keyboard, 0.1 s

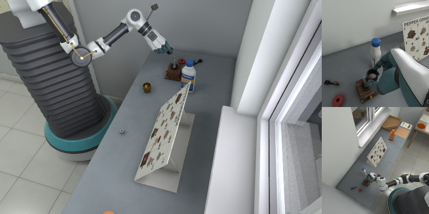R 26 688 990, 50 82 27, 47 0 -88, 14, tips 15 26 124, 15 66 125, 7 45 63, -10 43 56, -22 42 51. Base. Camera 873, -1 75 66, 100 2 0

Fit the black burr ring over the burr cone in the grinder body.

> d1 f1 x14
